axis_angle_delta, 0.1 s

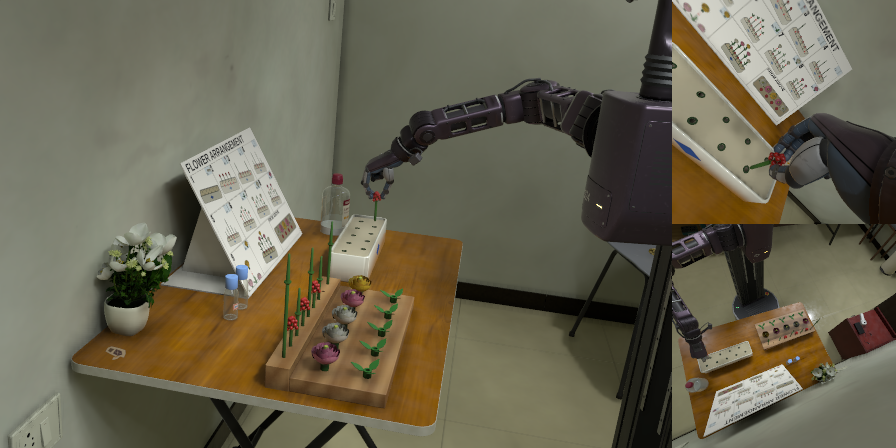R 441 -538 145, -3 -18 -98, 98 -20 0, 13, tips 13 27 104, 20 53 105, 4 52 105, -8 36 47, -18 35 42. Base. Camera 559 1144 616, -1 -95 -31, -100 -1 7

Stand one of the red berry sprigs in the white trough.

position: 0.0 -0.1 -0.6; rotation: -0.55 0.80 -0.25 0.1; gripper: 0.0; thumb: 0.1 1.0 -0.3; index: -0.1 -0.6 -0.2; middle: 0.0 -0.2 -0.1; ring: 0.0 -0.1 0.1; little: 0.0 0.0 0.0
base: 0.0 0.0 0.0
